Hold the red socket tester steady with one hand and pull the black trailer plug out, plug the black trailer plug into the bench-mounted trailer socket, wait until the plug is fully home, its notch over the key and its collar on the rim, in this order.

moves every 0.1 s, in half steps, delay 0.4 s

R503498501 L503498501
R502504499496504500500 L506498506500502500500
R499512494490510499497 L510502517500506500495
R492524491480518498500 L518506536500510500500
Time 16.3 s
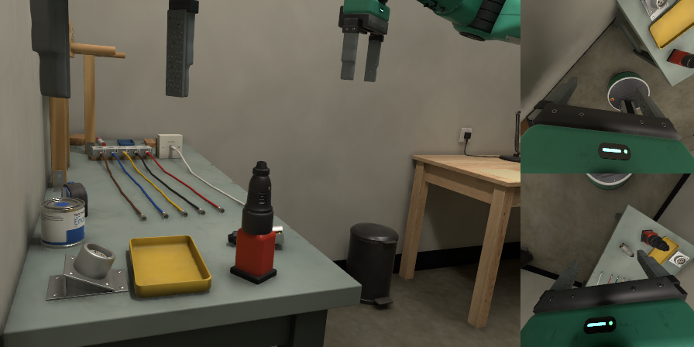C513 R545500445499600500448500415110e621460497 L473509337500600500552500585110e513466254

R486536483468528496497 L525508555500516500496
R482546480460536495500 L530510568500520500500
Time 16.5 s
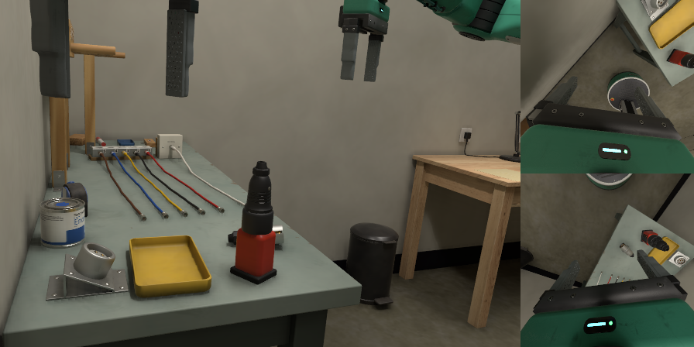C513 R544500445499600500447500415110e621460497 L473509337501600500552500585110e513466254

R481548479458540494500 L534512575501522502495
R479548475456542495500 L534514575501522502500e475496561
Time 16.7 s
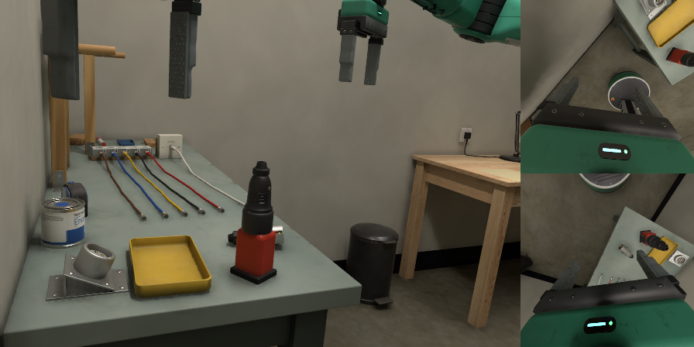C513 R544501444500600497445497417108e621461498 L474509338501600500554500584105e513466254

R477548476456540495496 L533514573500522500496e477490561
R477548476456540495500 L533514573500522500500
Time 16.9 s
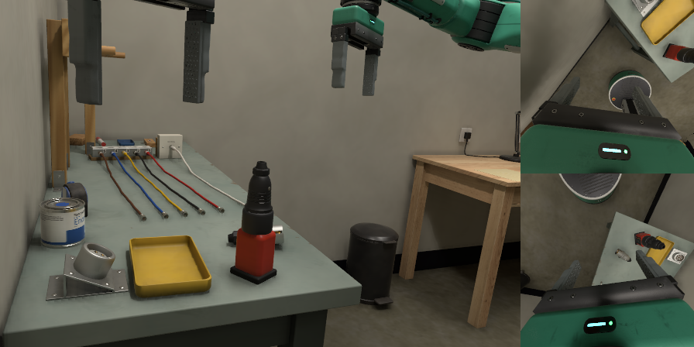C513 R542506442501598482434487426105e621466498 L477510345501600500560500580101e511466258

R475548477455540494497 L534514575500522500496
R475546480455542494500 L534514575500522500500
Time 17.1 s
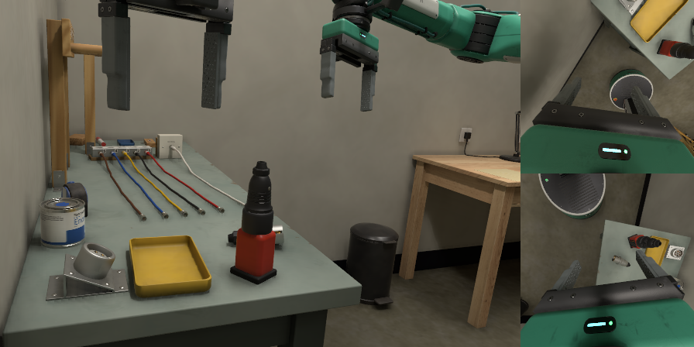C513 R539512440499594467424478439105e621472500 L480512354500600500566500575096e508466263

R475546480458542494500 L534514575501524502496
R472544479456542495500e522566499 L531512574503524501500
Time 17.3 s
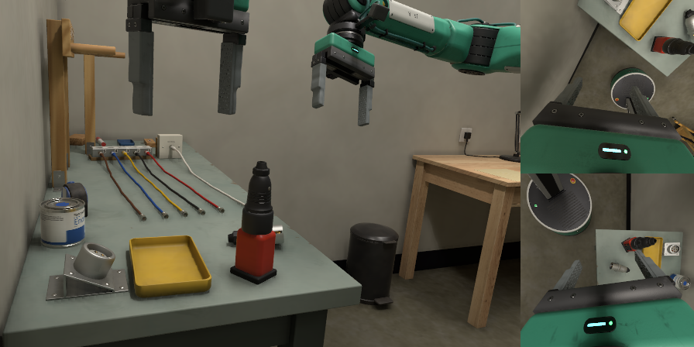C513 R537516438496590456417472451101e623479501 L482514359500600500571500571092e506465270

R473542481456540495496e524562498 L532512572502522499496
R473544481456540495500e524570493 L533514573500522500500e492500574
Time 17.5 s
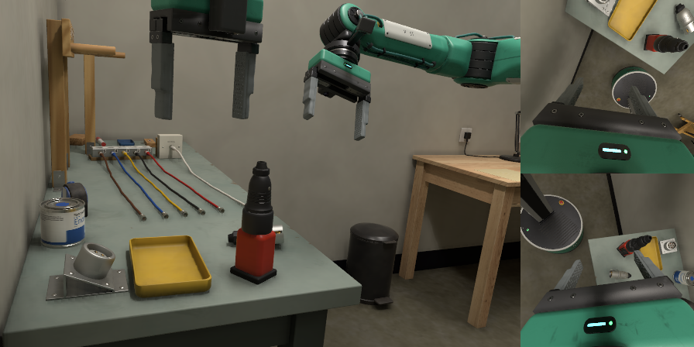C513 R533522435489579440409468474098e625486501 L486516369500600499577500563088e504465276

R471546482456542495500 L532514576501522502495e494500577
R470544485456542495500 L531514574501522502500e496504578
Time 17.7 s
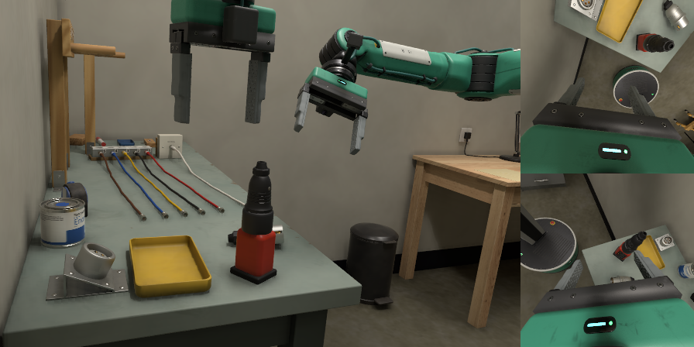C513 R530527433481569430406467493098e628493502 L490517378500600499583501556084e502465284

R471544486455542494496 L533514573502522499496e499508574
R470546485458540494500 L532516572502522499500
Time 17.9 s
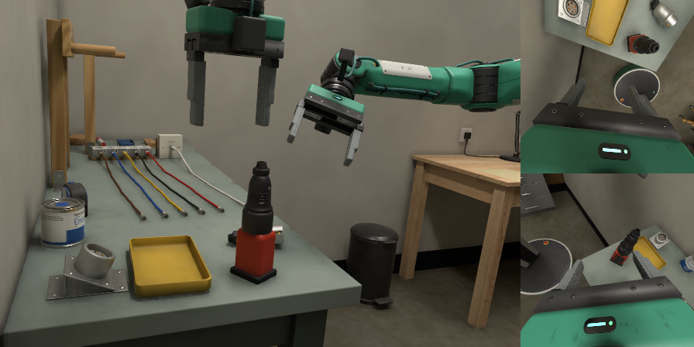C513 R528531432474560425405469508094e631499502 L492518383500600500586500551080e500466291

R469546483458538494500 L531516570500522500500
R470548480466532497500 L525520555501518502500
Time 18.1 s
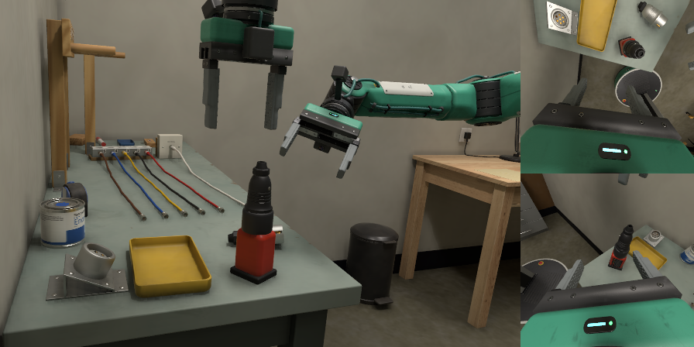C513 R524537429461545420408475531094e634507501 L496521394500600500591500542075e500466298

R470550476477522497500 L519524537501512502500
R473544474488512500500 L511526519
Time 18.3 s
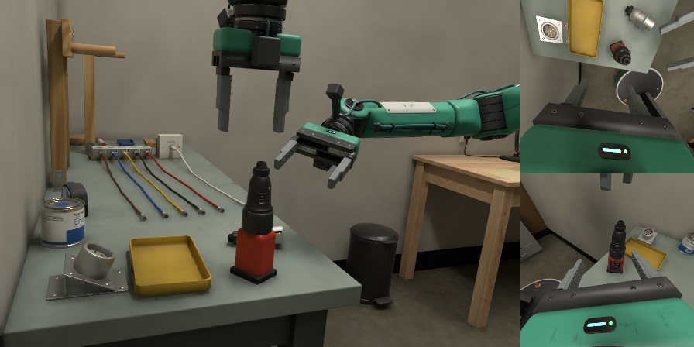C513 R520542428450533420414484548090e637515499 L499522402500600500594500534071e500466306

R482532476 L504520507502502499500
R491518484500502500500 L500512500
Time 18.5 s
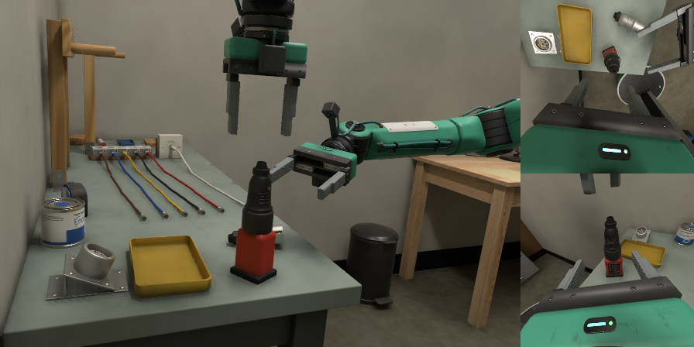C513 R517547427440523423420494560090e639523496 L502524409500600499596500527071e500467314

hold
hold
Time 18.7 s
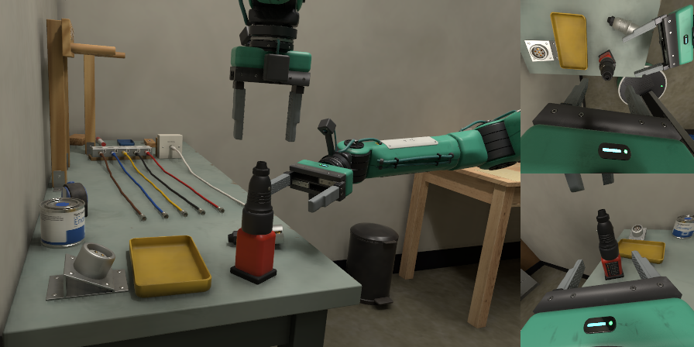C513 R514552424435518426425500566090e639530492 L504527413500600500597500523071e500469319

hold
hold
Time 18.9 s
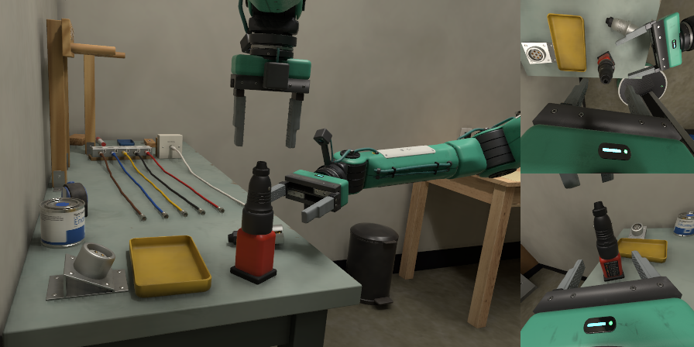C513 R512556422434517427425500567090e637534489 L503530413500600500597500523071e500470320

hold
R501498497
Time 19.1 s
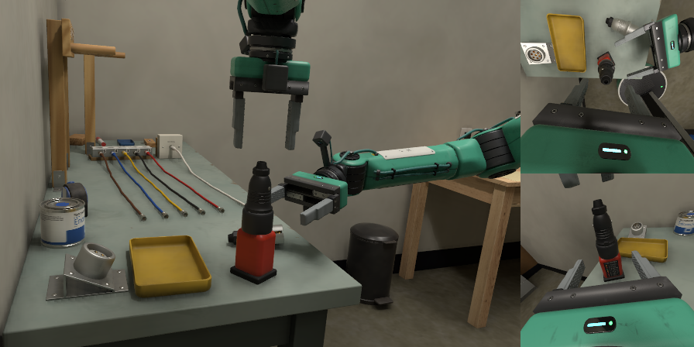C513 R512556422434518427426500567090e637535489 L503530413500600500597500523071e500471320

R502496496 L502496496
hold
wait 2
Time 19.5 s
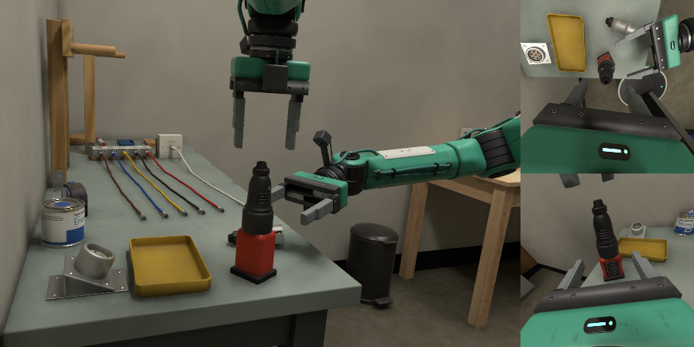C513 R512556422434518427426500567090e637535489 L503530413500600500597500523071e500471320

R492498491 L501508497
R481498479500500500495 L501520497498500501497
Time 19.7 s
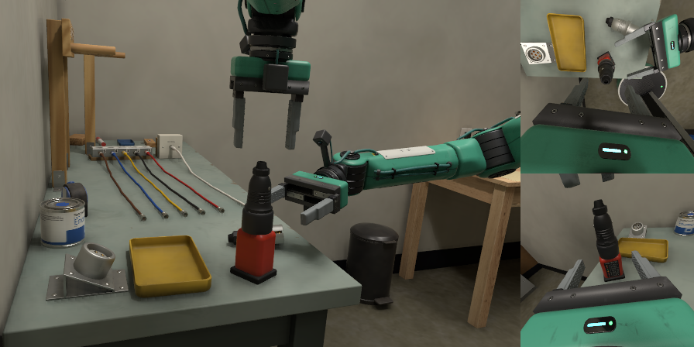C513 R512556422434518427426500567090e637534489 L503530413500600500597500523071e500471319

R466500462 L501538497e500512509
R455502454501502502494 L499550498500500500496
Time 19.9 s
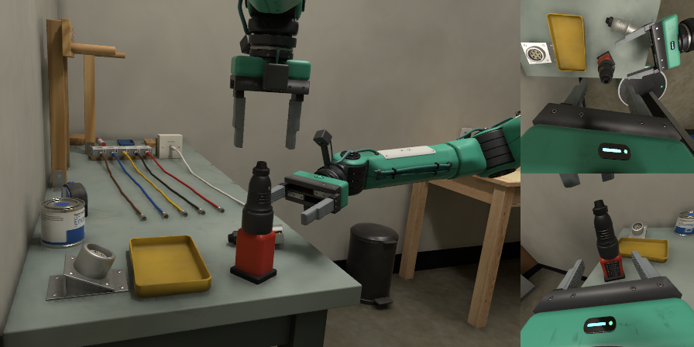C513 R512556422434518427426500567090e637534489 L504530413500600500597500523071e500471319

R456504451 L499558498
R464506456 L501560497500500500495
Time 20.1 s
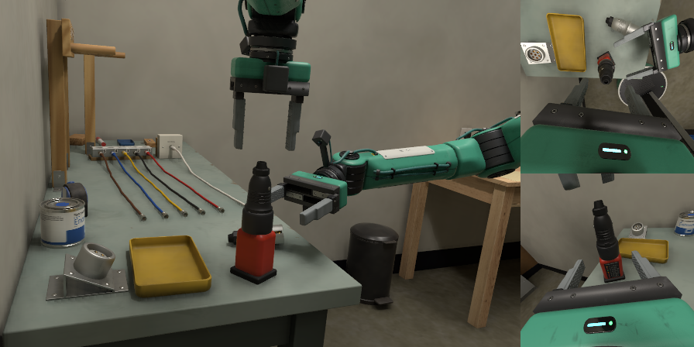C513 R511556421434518427426500567089e636534488 L504531413500600500597500523070e500471319

R476504470500500500500 L501552497
R488500484500500500460 L503540498
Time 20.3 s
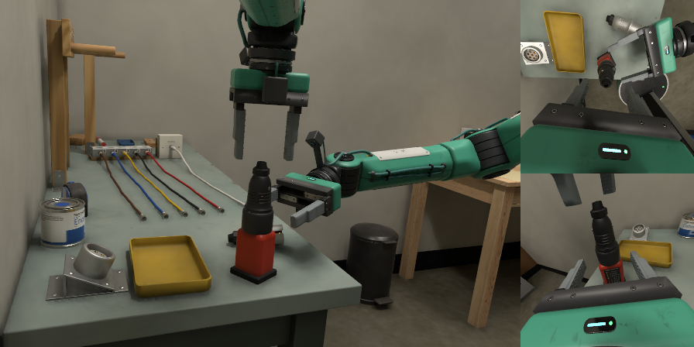C513 R508556418434518427426500567085e632535486 L504534413500600499597500523068e500472320

R497498495500500500460 L502524499
R501498497500500500460 L503512501
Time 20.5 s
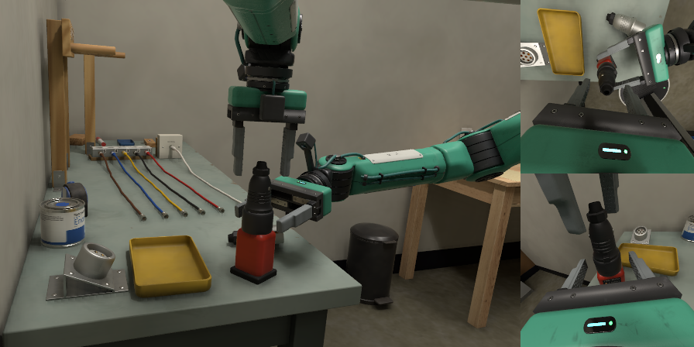C513 R502557411434517427426499567079e627536483 L503542413500600500597500523059e500475320

R503498498500500500490 L502504499
R503498498500500500490
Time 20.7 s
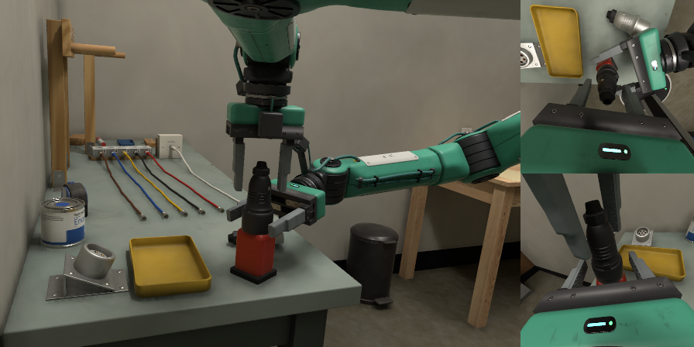C513 R500557409434517427426499567079e623537481 L503547412500600499597500523059e500478320

R502498499500500500490
L502498499500500500460
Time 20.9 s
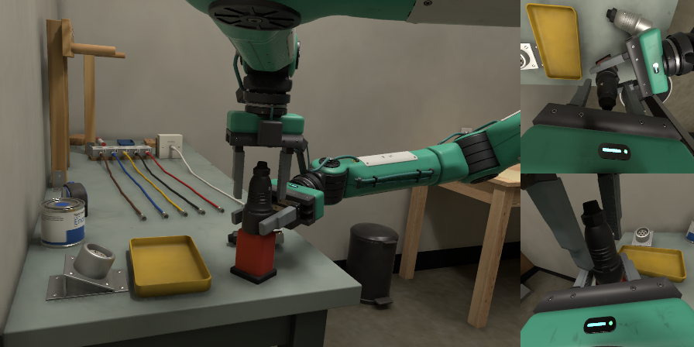C513 R499557409434517427426499567049e623537480 L503550412500600499597500523059e500480320

L502498499500500500460
L502498499500500500460
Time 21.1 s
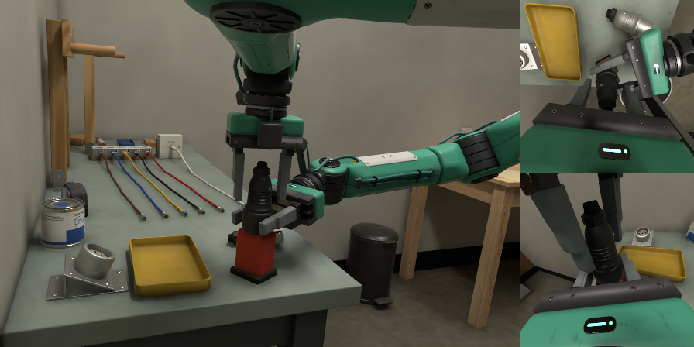C513 R499557409434517427426499567049e623537480 L503551412500600499597500523059e500481321

L502498499500500500490
L502498499500500500490
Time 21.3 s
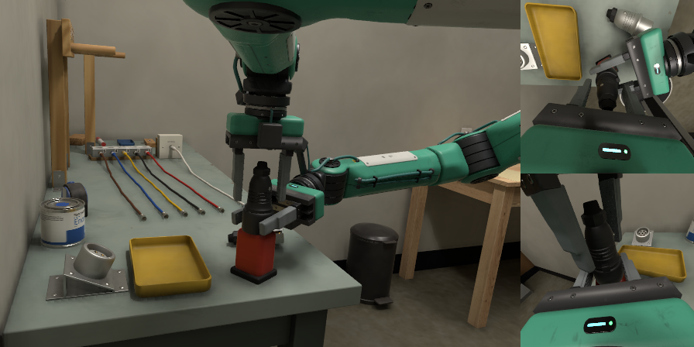C513 R499557409434517427426500567049e623537480 L503551412500600499597500523058e500481321

L502498499500500500490
hold
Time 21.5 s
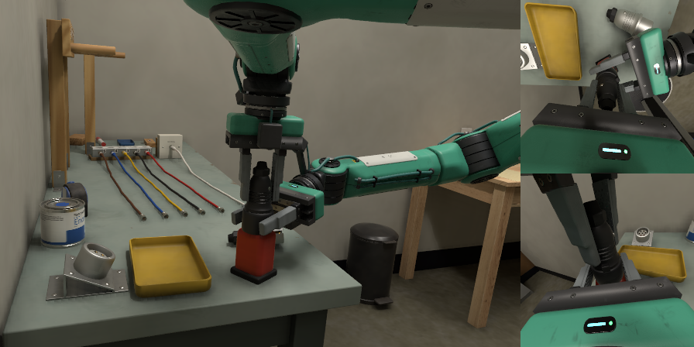C513 R499557409434517427426500567049e623537480 L503551412500600499597500523037e500481321

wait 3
R503506498 L502490499
R503514498 L503482498
R503520498 L502472499
R502524499 L502462499
L503454501e501474502
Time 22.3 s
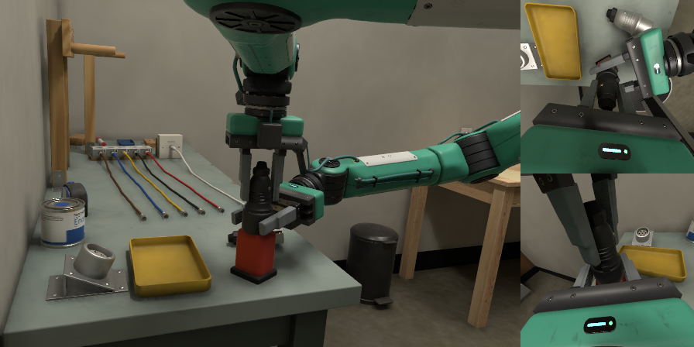C513 R499557409434517427426500567049e623537480 L503551412500600499597500523037e500481321

R504526502 L504452502
L505456504
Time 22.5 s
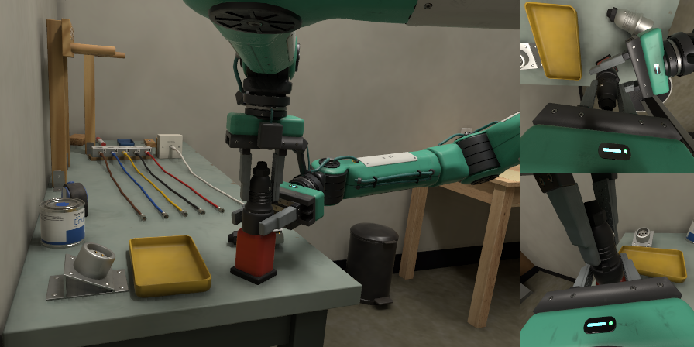C513 R499557408434517427426499567049e623537480 L503551412500600499597500523037e500481320

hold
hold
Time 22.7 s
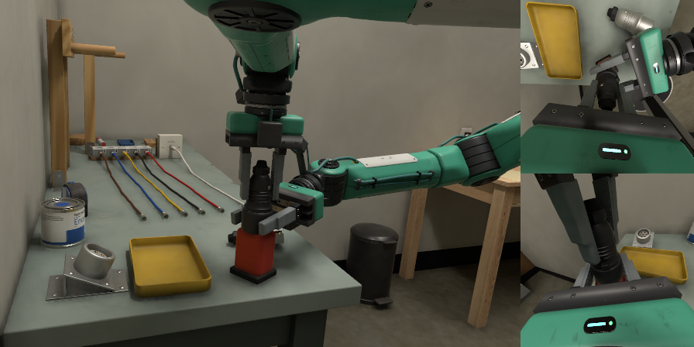C513 R499557408434516427426499567049e623538479 L503550412500600499597500523037e500480320

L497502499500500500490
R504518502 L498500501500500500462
